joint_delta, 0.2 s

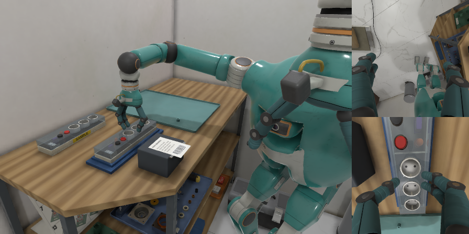R joints 105 87 -70 101 99 -89 98, 520 -336 75, 1 0 -100, 51 -86 0, 41, tips 0 -29 145, 12 29 146, -12 29 146. L joints 156 75 -102 83 -59 103 -51, 521 264 289, 0 0 -100, 0 -100 0, 126, tips 0 75 145, 12 -74 147, -12 -74 147. Torso joints 356. Base. Camera 783 372 462, -49 -76 -42, -85 53 3

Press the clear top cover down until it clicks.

R485494494499492515499507t500496501i500502501m500503501 L498496500494500500498500 B500500500
